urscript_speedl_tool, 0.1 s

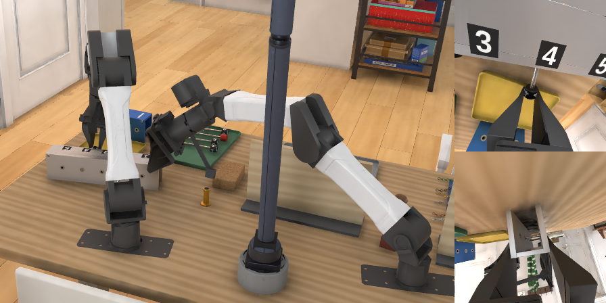R -137 775 1454, -79 60 9, -12 0 -99, 53. L -301 795 1559, -6 99 9, -99 -7 11, 19. Camera 1634, 2 45 89, 100 -5 0

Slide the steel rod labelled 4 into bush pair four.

speedl(in_tool([0.000, 0.000, 0.000, 0.00, 0.00, 0.00]), a=5) # right
rq_move(110) # right
speedl(in_tool([0.045, 0.000, -0.004, 0.03, 0.00, 0.00]), a=5) # left
rq_move(226) # left
